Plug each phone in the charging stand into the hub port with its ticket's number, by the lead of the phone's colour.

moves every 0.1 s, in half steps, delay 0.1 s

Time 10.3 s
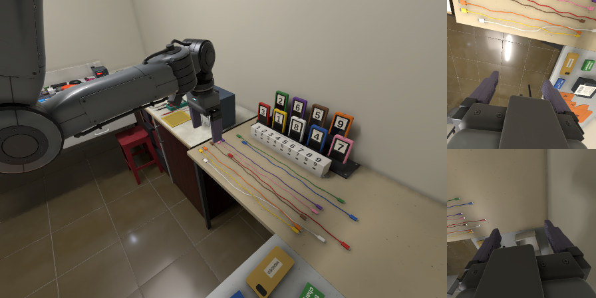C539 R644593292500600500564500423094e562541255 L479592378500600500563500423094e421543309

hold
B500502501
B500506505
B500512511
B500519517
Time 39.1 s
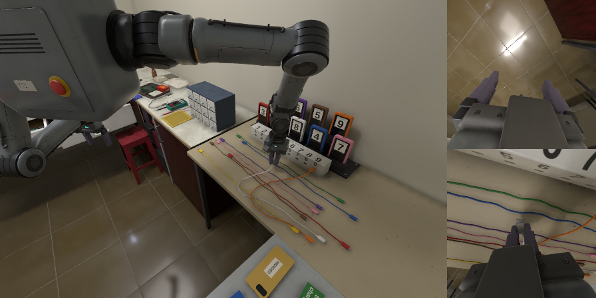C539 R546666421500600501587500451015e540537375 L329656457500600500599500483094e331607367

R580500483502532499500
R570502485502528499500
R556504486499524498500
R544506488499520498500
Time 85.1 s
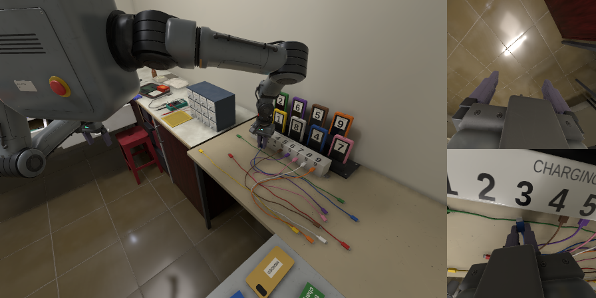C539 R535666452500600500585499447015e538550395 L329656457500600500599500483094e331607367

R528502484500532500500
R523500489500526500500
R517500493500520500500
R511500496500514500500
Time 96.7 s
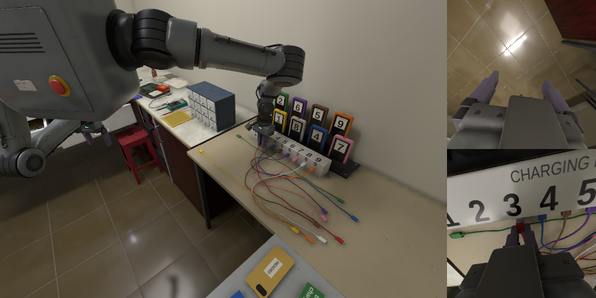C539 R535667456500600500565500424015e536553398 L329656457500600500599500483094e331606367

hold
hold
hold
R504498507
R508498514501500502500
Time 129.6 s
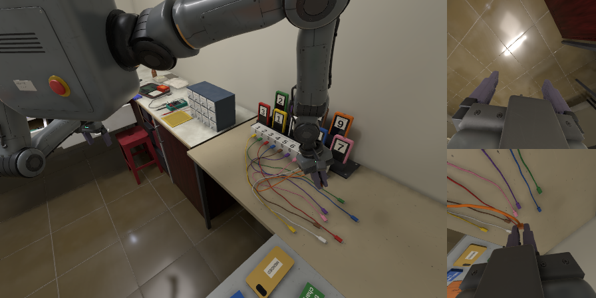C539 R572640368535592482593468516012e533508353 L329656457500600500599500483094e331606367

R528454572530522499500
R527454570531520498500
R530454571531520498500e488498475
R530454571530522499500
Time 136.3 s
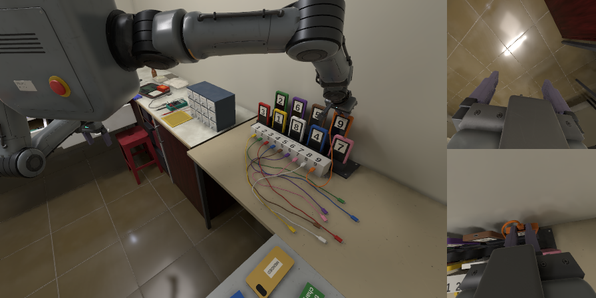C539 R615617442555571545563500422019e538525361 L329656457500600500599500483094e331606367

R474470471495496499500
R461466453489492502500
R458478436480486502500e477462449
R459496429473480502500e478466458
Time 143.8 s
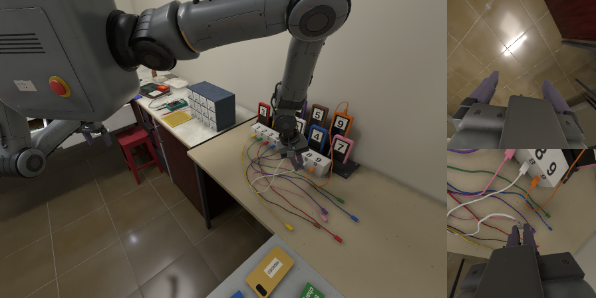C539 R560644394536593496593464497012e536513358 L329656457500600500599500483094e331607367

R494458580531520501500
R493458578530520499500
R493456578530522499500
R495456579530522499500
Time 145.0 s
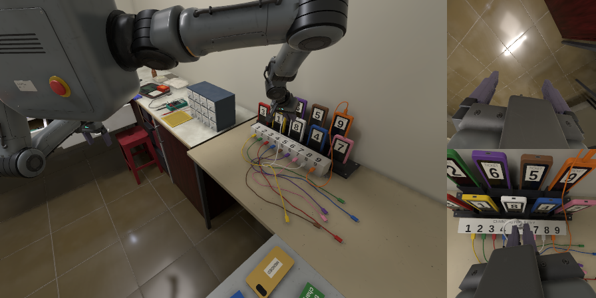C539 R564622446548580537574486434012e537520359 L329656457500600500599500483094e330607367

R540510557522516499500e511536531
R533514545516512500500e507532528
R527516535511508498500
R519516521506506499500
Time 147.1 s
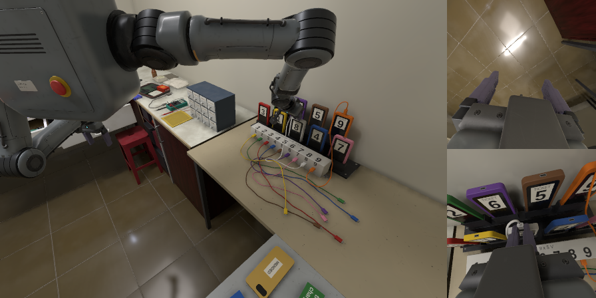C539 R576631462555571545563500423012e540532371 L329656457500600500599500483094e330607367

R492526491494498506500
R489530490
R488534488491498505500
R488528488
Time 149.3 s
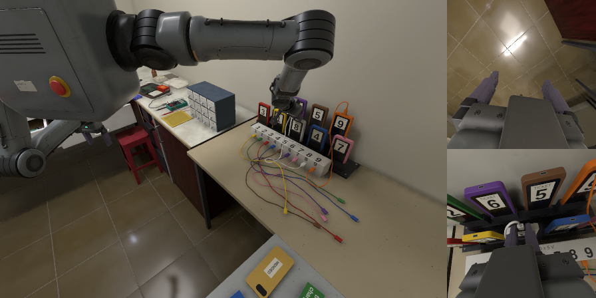C539 R576632462555571545563500423019e540532371 L329656457500600500599500483094e330607367

R478470471495498503500
R469462455490496506500
R469470435481492511500
R472484421474490515500
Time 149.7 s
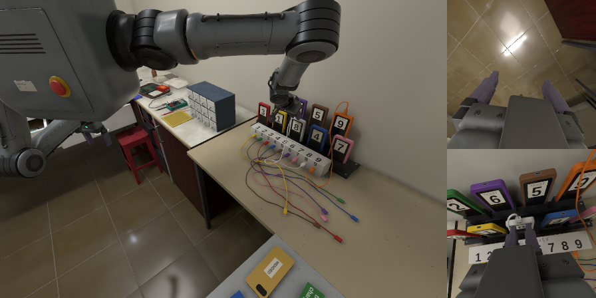C539 R572626456553574543564498424019e539526365 L329656457500600500599500483094e331607367

R480498419471490517500
R485508423469488518500
R488514424469488518500
R489514425469488518500e495490487
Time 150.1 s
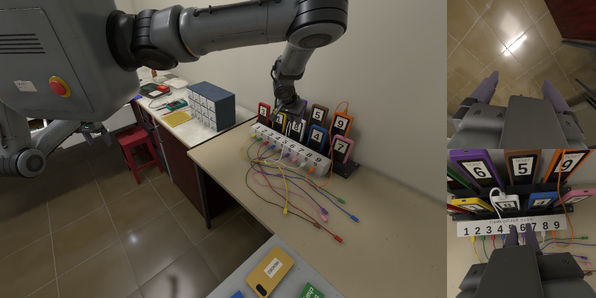C539 R566625439540587530571492430019e537518358 L329656457500600500599500483094e331607367

R488516428469488518500e497494490
R488518428469490518500e500498500
R485524430469490518500
R484528433469488518500
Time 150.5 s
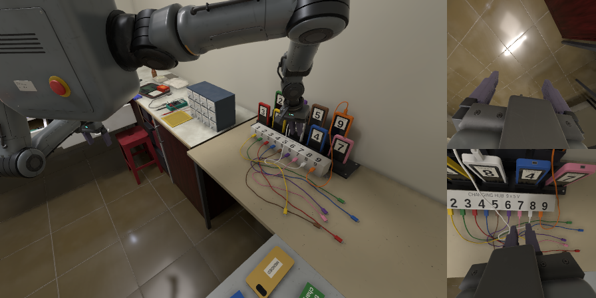C539 R563628423525596512578487439019e536516356 L329656457500600500599500483094e331606367

R483530436469488518500
R483532438471488517500
R480538442471488517500
R479542440468488516500
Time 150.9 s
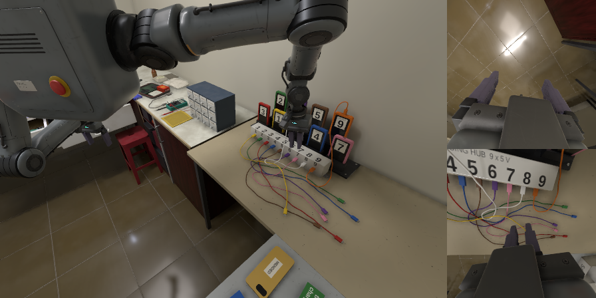C539 R559634409511599491585486450019e537518360 L329656457500600500599500483094e331606367

R480542442468490516500
R480542442471490517500
R480542442471488517500
R480542442469488518500
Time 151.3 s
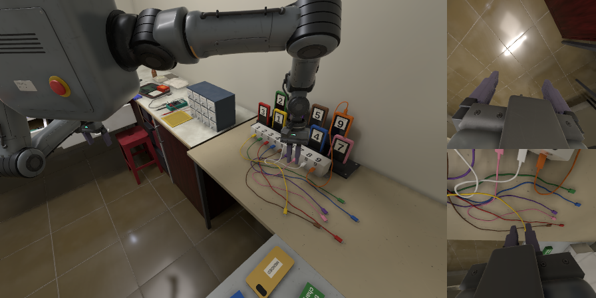C539 R555644396499595469591488460019e540526367 L329656457500600500599500483094e330606367

R482542446469488518500
R483540447471488517500
R485540446471488514500
R487538450473490513500
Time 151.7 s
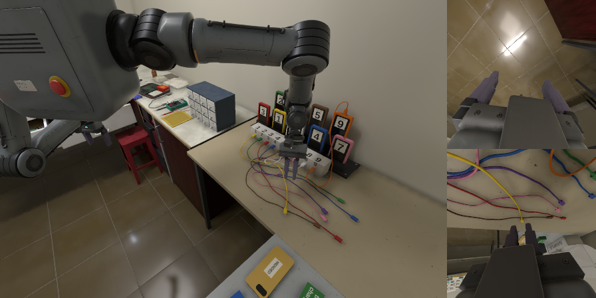C539 R551653383490585448596494471019e540539376 L329656457500600500599500483094e330606367

R489532458478492513500
R491524468483494510500
R494516478487494505500
R499510487492496502500
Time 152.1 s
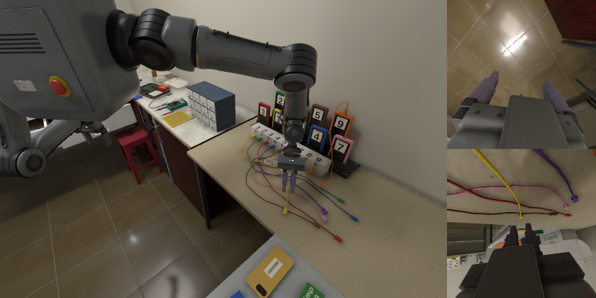C539 R548660374486574434598499478019e539550382 L329656457500600500599500483094e330606367

R500504496497498502500e499504514
Re501498509
R501500502
hold
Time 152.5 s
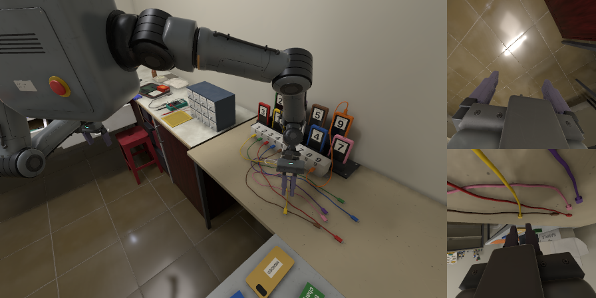C539 R547661373486571431598500480019e538553385 L329656457500600500599500483094e330607367

hold
hold
R499504494500504500500
R497510488500506500500
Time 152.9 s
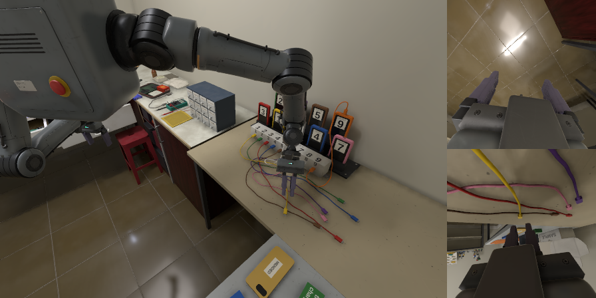C539 R547661372486571431598500480019e538553385 L329656457500600500599500483094e331606367

R494518478500510500500
R493524472500514500500
R492528466500516500500
R493530467500516500500
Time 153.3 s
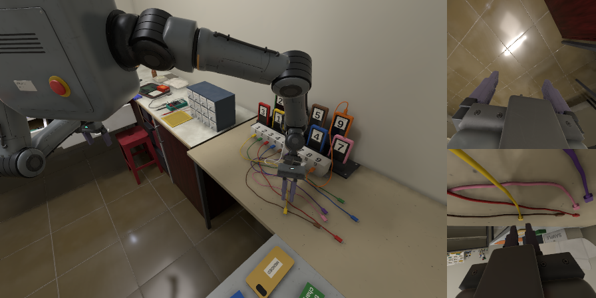C539 R546665368481571432596500473019e537554384 L329656457500600500599500483094e331606367

R493526472500510500500
R494522478500506500500
R495516487
R497508490
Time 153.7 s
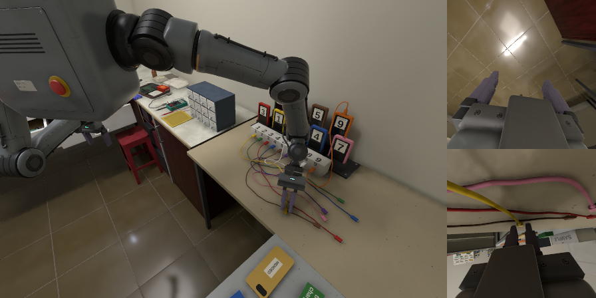C539 R545671362475571434594500465019e536558383 L329656457500600500599500483094e331606367

hold
hold
R500500500
hold
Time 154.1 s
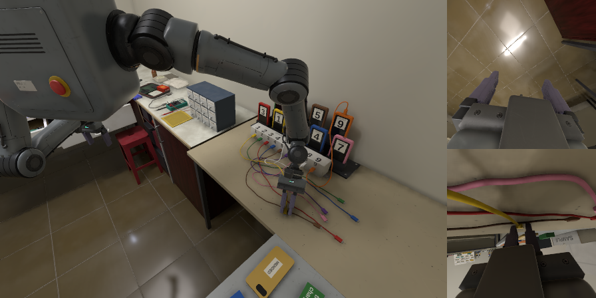C539 R544672360475571434593500464019e536558383 L329656457500600500599500483094e331606367

R500500500500500500482
hold
hold
hold
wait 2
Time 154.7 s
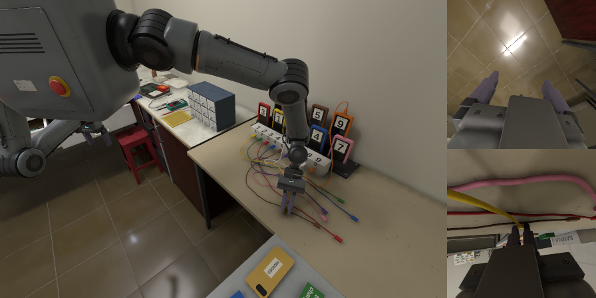C539 R544672360475571434593500464012e536558383 L329656457500600500599500483094e331606367

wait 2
R500498500
R499496498
R497496490
R495496484
R493498481
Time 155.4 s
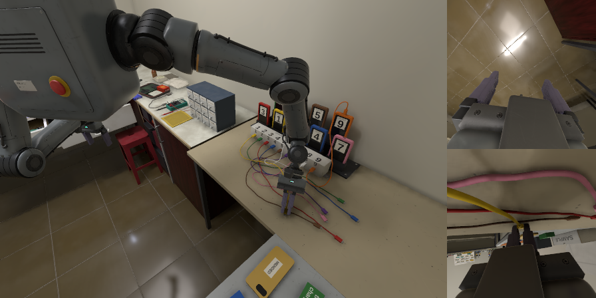C539 R544671360475571434593500464012e536557382 L329656457500600500599500483094e331606367

R494502482
R497504490
R498504497
R499504498
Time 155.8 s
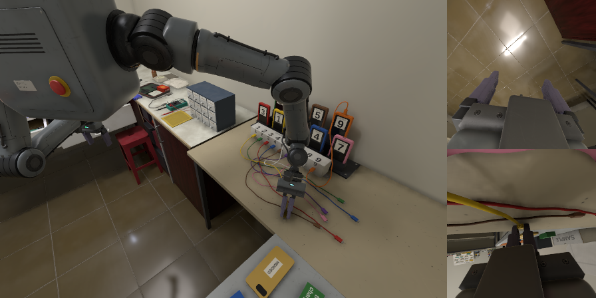C539 R543671356475571434593500464012e537556381 L329656457500600500599500483094e331606367

hold
hold
hold
R501500502500500500510
R500500500500500500507
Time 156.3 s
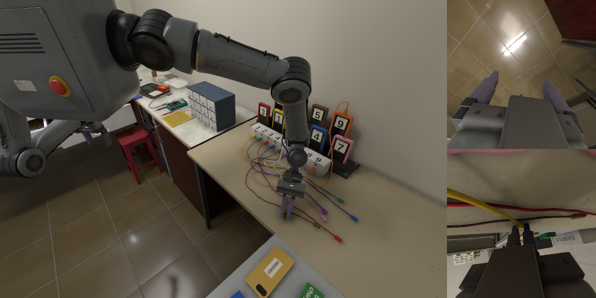C539 R543672356475571434593500464012e537557381 L329656457500600500599500483094e331606367

R500500500
hold
hold
hold
R501500502
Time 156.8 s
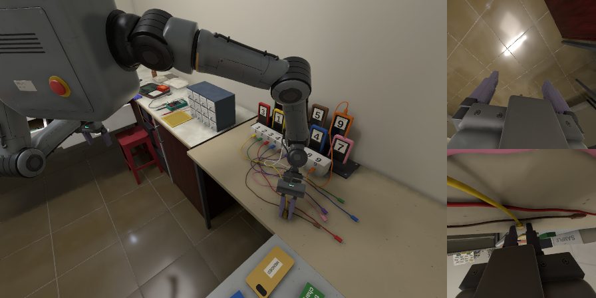C539 R543672356475571434593500464022e537557381 L329656457500600500599500483094e331606367

R500500504
R500502504
R502502503
hold
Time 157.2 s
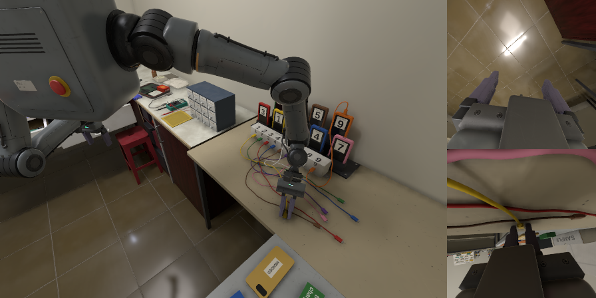C539 R543672357475570434593500464019e537557381 L329656457500600500599500483094e331606367

hold
hold
R501502502502500499482
hold
hold
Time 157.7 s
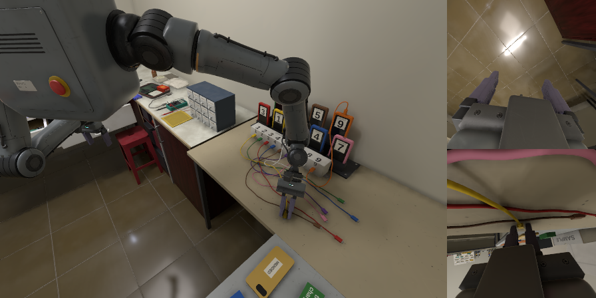C539 R543672357475570434593500464019e536557381 L329656457500600500599500483094e331606367

hold
hold
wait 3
R502492503503500498500
R503480510507502496500
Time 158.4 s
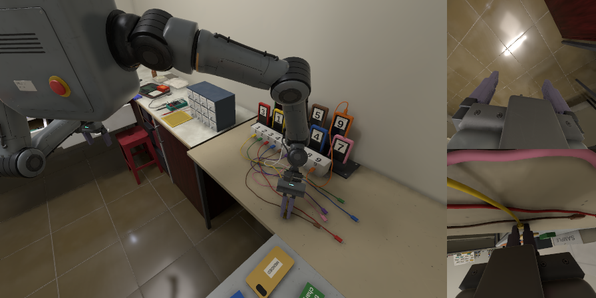C539 R543672357475571434593500464012e537557381 L329656457500600500599500483094e331606367

R506464522513504490500
R504454539520506486500
R500452563525508483500
R494458585528510481500
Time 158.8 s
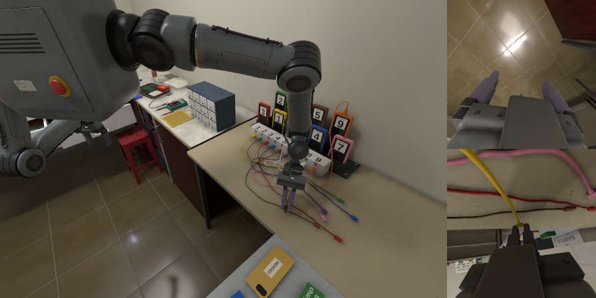C539 R544665362479578441592497462012e539545376 L329656457500600500599500483094e331606367

R487464598528510481500
R484470604529508483500
R485472606529508483500
R487470605528510481500
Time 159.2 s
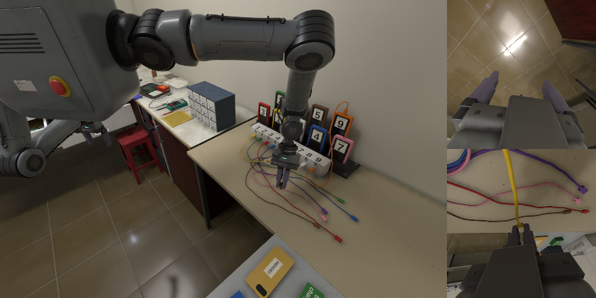C539 R542657382488591461589492455012e540532370 L329656457500600500599500483094e331606367

R489466604528510481500
R489464604528508481500
R492460605530508480500
R494456601528510481500
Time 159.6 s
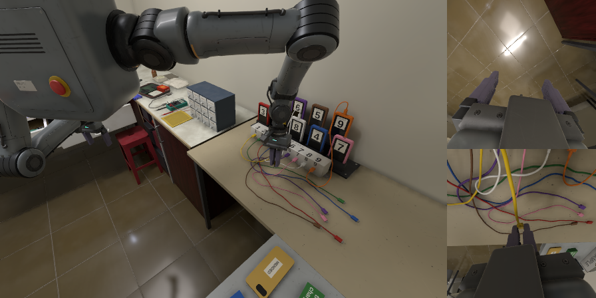C539 R540649406500598482584490447012e540526368 L329656457500600500599500483094e331606367

R496450600528510481500
R497448599528508481500
R497446599528508481500
R498446596528508481500
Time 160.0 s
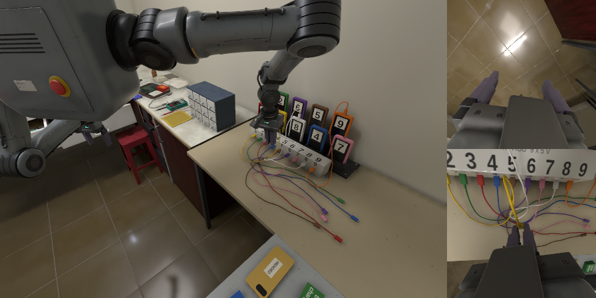C539 R539638428515599502578490438012e540525368 L329656457500600500599500483094e331606367

R502448598530508480500
R506452598530510480500
R516460599530510480500
R529472597529508478500
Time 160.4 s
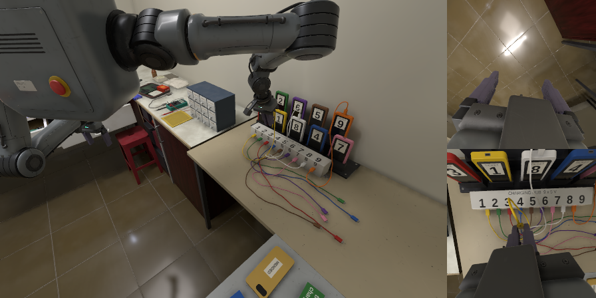C539 R540627449531593522572493431012e540528371 L329656457500600500599500483094e330606367

R541484594527508479500
R551494588528508481500
R553504578525508483500
R548510562520506486500
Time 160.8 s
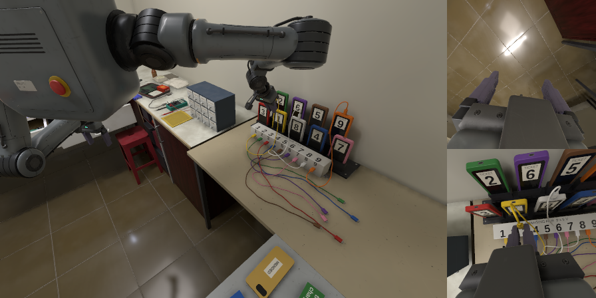C539 R549623470546580538567497425012e541536378 L329656457500600500599500483094e330606367

R539516547515504489500
R530518531509502492500e497514518
R520518518
R512512512
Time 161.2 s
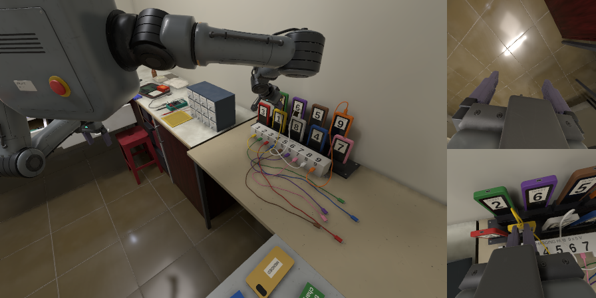C539 R558626481554572544563500423012e540541382 L329656457500600500599500483094e330606367

R504510502
hold
hold
hold
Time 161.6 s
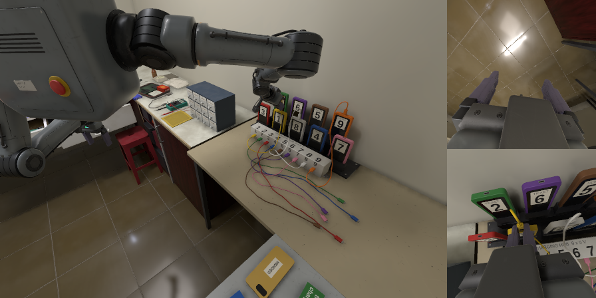C539 R559628482554571545564500423012e540542383 L329656457500600500599500483094e331606367

hold
hold
hold
R502500499
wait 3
R498508501
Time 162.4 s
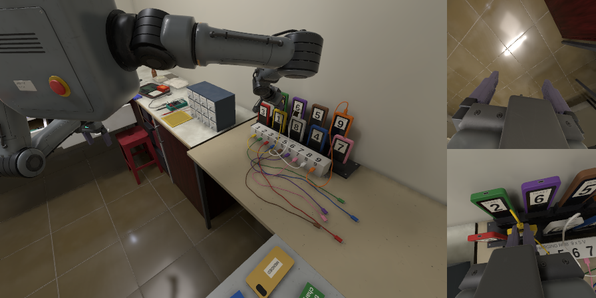C539 R559628482554571545564500423012e540542383 L329656457500600500599500483094e331606367

R497516502501500502500
R498518501
R500516500
R497514499
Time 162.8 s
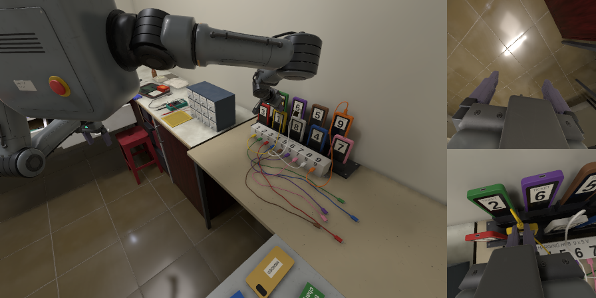C539 R559631482554571545564501423012e540543384 L329656457500600500599500483094e331606367

R496514498498500501500
R495514496
hold
hold
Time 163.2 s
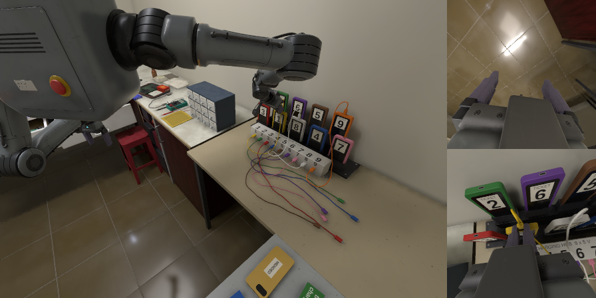C539 R559631483554571545563501423012e540544384 L329656457500600500599500483094e331606367

hold
R494520494495498503500
R492528491494498506500
R490532487492498507500
R489538485
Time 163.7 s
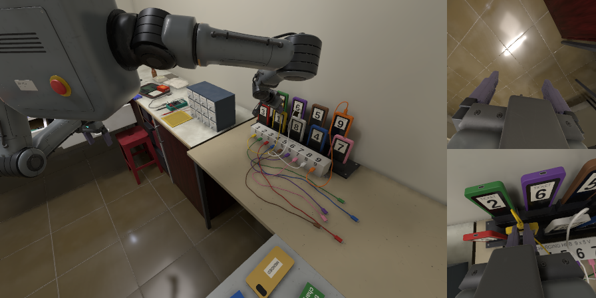C539 R559632483554571545564501423012e540544384 L330656458500600500599500483094e331606367

R489538485
R490534487
R496520493495500503500
R500506500501500502500
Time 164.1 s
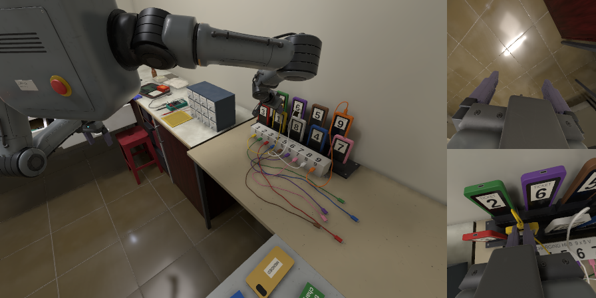C539 R559632483554571545564501423012e540544384 L330656458500600500599500483094e331606367

R500504500501500502500
hold
hold
R500504500
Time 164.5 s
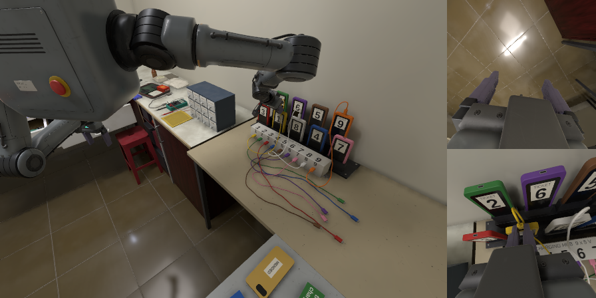C539 R559632483554571545563501423012e540544384 L329656457500600500599500483094e331606367

R499506498
R496516493495498503500
R490526487491498505500
R488534484491498508500
R487542482491498508500
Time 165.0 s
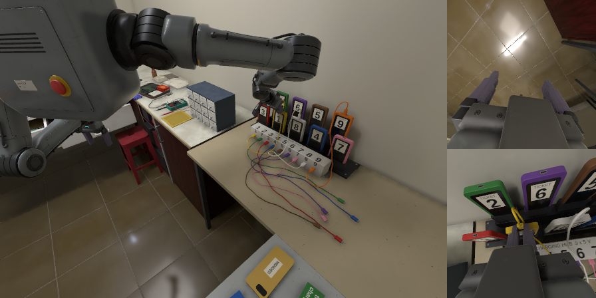C539 R559632483554572545564500423012e540544384 L330656458500600500599500483094e331606367

R487542482
R488538484491498505500
R495520491497498502500
R499504498503500501500
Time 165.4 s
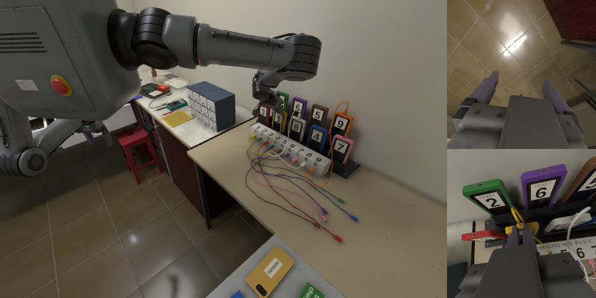C539 R559633483554572544564500423012e540545385 L330656458500600500599500483094e331606367

R503500501
R504500502
hold
hold
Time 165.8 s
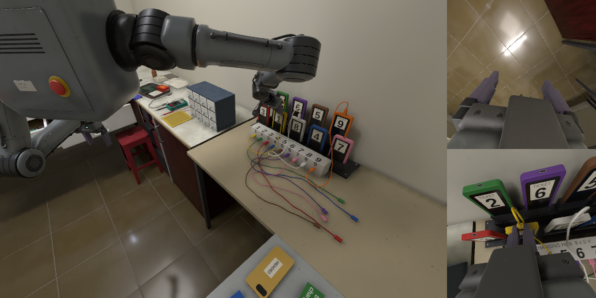C539 R559633482554571545564501423012e540545384 L329656457500600500599500483094e330607367

R500500500502500499510
R500500500502500499507
R500500500500500500500
hold
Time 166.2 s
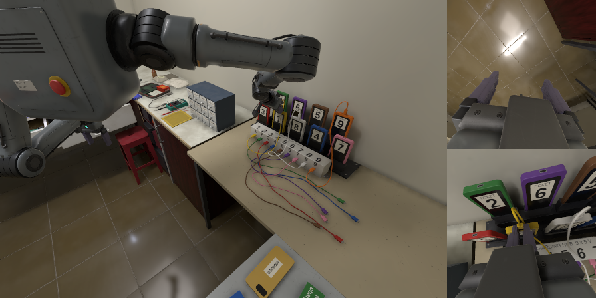C539 R559633483554571545563501423012e540545384 L329656457500600500599500483094e331606367

hold
hold
hold
hold
R497494495
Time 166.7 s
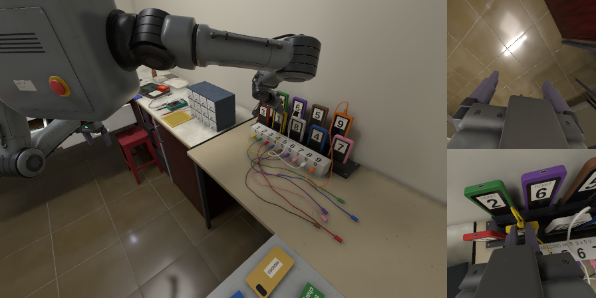C539 R559632483554571545564501423019e540545384 L329656457500600500599500483094e331606367

R490484487
R484470472497498502500
R478462455490494503500
R484466433481488504500
